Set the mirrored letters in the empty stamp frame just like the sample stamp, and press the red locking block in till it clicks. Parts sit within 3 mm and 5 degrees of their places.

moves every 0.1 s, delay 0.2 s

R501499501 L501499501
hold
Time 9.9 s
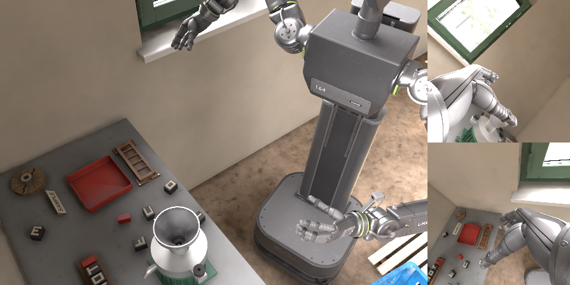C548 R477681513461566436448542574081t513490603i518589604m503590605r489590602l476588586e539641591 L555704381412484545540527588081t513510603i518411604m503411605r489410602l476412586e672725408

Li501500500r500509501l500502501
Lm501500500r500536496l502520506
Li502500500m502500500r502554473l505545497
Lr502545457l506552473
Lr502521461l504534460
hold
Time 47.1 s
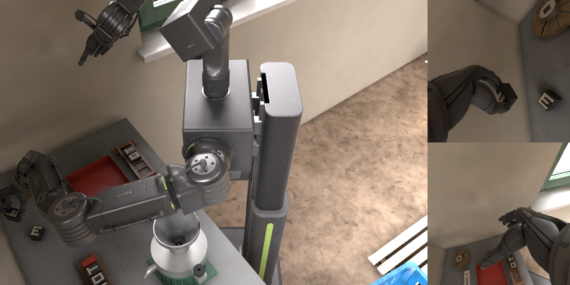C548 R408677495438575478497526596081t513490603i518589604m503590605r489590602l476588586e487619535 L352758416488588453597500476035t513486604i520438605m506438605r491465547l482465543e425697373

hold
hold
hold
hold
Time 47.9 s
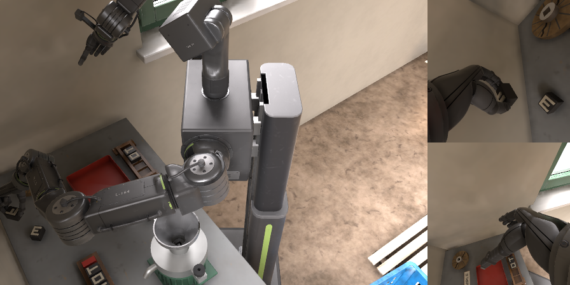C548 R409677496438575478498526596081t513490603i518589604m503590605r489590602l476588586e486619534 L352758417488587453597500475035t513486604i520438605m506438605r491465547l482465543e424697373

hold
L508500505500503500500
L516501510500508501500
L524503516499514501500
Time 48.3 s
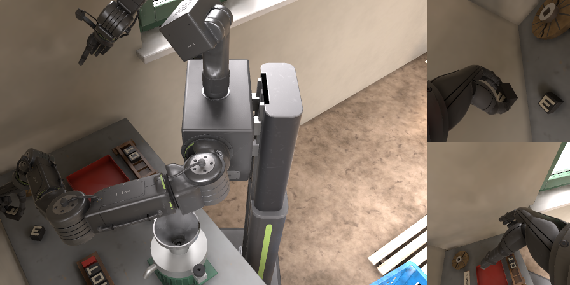C548 R409677496438575478498526596081t513490603i518589604m503590605r489590602l476588586e487619534 L352758417488587453597500475035t513486604i520438605m506438605r491465547l482465543e424697373

L529504520499519501500
L532504523499523501500
L533504523500524502500
L533504523500525502500e504499487
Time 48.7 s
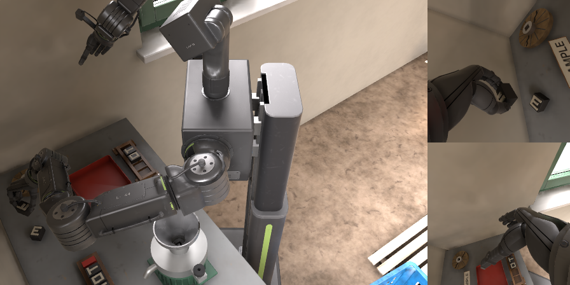C548 R409677496438575478498526596081t513490603i518589604m503590605r489590602l476588586e487619534 L360759423479587455591501459035t513486604i520438605m506438605r491465547l482465543e424698370

L533505522500524502500e503498490
L533504522499524501500e503499491
L533505523500524501500e503501492
L533505523500525501500
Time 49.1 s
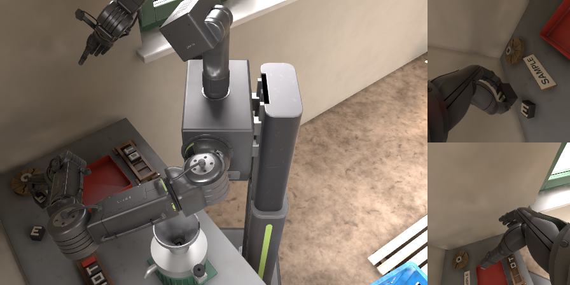C548 R409677496438575478498526596081t513490603i518589604m503590605r489590602l476588586e486619534 L370760431464586462576503435035t513486604i520438605m506438605r491465547l482465543e426698365

L532505522500525502500
L532504522500524502500
L532504522501524502500
L532504522501524502500
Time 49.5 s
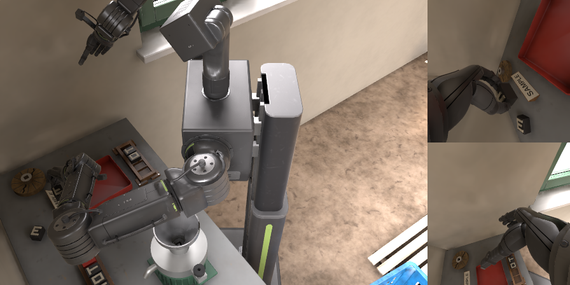C548 R409677496438575478498526596081t513490603i518589604m503590605r489590602l476588586e487619534 L381762439453585474553504416035t513486604i520438605m506438605r491465547l482465543e427698362

L532504522501525501500e500498500
L532505522501525501500e499497501
L532504522501524501500e498496503
L532505522501524502500
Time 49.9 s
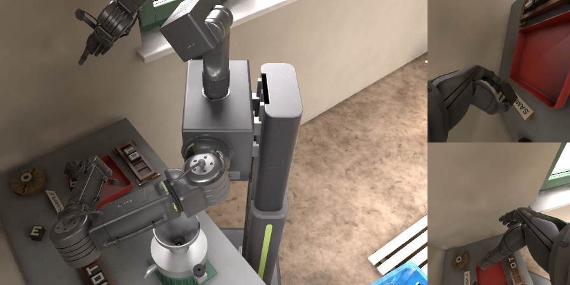C548 R409677496438575478498526596081t513490603i518589604m503590605r489590602l476588586e487619534 L391764448446584489527505404035t513486604i520438605m506438605r491465547l482465543e428699361

L532504522501524502500
L532505522501525501500
L531504522502525501500
L531504521502524501500
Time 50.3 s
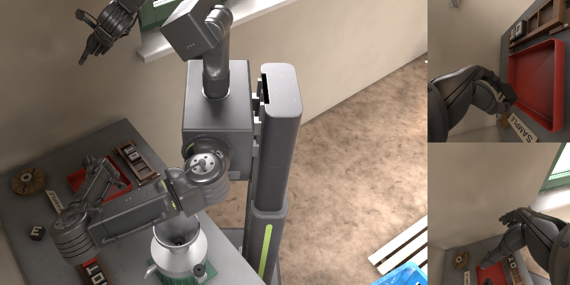C548 R409677496438575478498526596081t513490603i518589604m503590605r489590602l476588586e486619534 L402765456444582506499506400035t513486604i520438605m506438605r491465547l482465543e427698362

L530504521502524501500
L531505522502524501500
L530504522502524501500
L530504522502525501500
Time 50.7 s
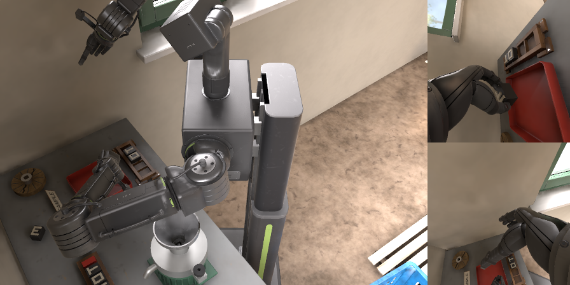C548 R409677496438575478498526596081t513490603i518589604m503590605r489590602l476588586e486619534 L412767464447581523470508405035t513486604i520438605m506438605r491465547l482465543e426698366

L530504522502525501500
L530505522502525500500
L530506522502524500500
L530507522502524500500
